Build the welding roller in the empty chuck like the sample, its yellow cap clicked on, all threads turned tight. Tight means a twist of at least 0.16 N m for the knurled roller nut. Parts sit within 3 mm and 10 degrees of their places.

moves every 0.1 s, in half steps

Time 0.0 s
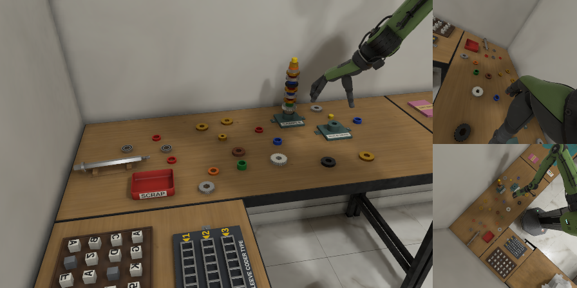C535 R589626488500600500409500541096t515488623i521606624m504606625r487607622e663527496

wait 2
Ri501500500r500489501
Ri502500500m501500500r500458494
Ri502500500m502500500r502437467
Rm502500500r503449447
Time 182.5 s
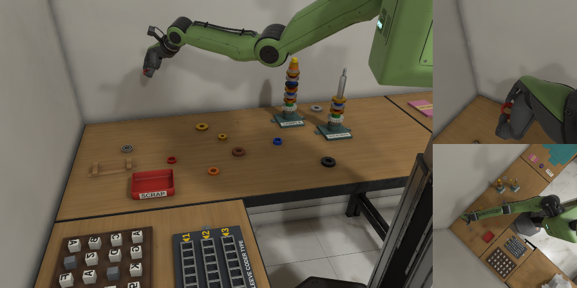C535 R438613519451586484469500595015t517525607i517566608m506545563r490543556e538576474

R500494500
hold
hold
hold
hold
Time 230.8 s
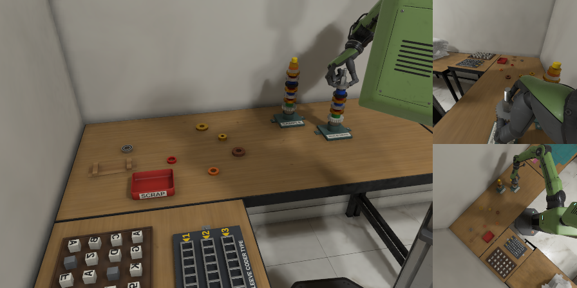C535 R610632525507585448401501487028t517517611i516577612m506545563r490543555e648537514

R498518501e500526500
hold
hold
hold
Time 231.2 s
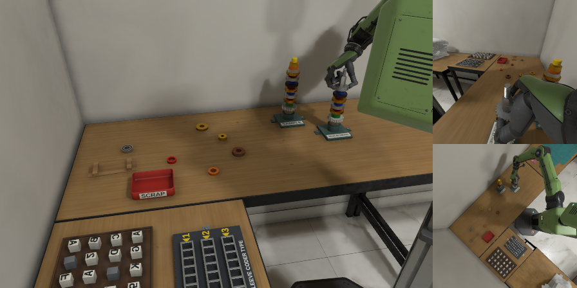C535 R610633525507585447401500487028t517517611i516577612m506545563r490543555e648540514

hold
Rt500506499
Rt500503499i500497499
Rt500500501i500500501
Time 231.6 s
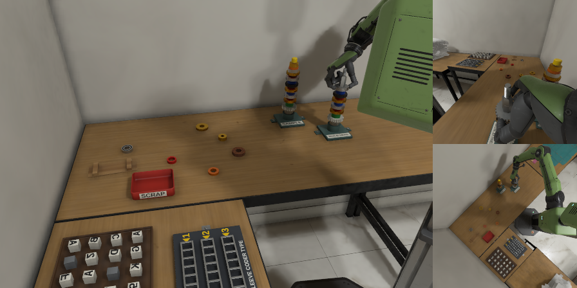C535 R610633525507585447401500487029t517517611i516577612m506545563r490543555e648540514

Rt500499503i500502503
Rt500499504i500502505
hold
Rt499499502i500500501
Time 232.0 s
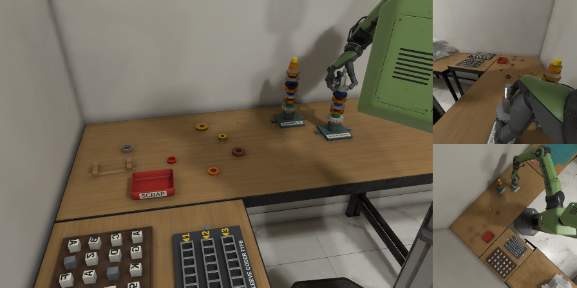C535 R610633525507585447401500487032t517515615i516579617m506545563r490543555e648540514

R497496512503506500500t500499501
R495492529504514499500
R495488544506522498500t501500500
R495490554509528498500t499499498i499503498m500499505r500498505
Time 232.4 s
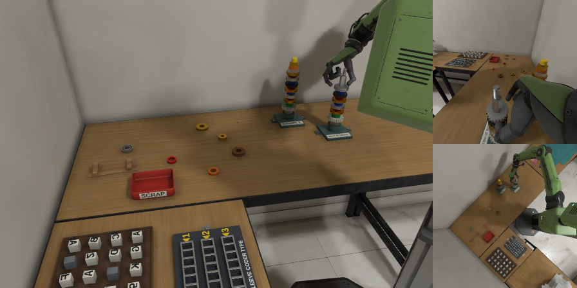C535 R609631532502587450400501499033t517514615i516579616m506545563r490543556e649540513

R502500556515530504500t499501492i500500493m500499512r500497511
R512512556523528508500i500499492
R517518552530524510500t500502494i501497494
R515516554530522510500t500503497i501497498
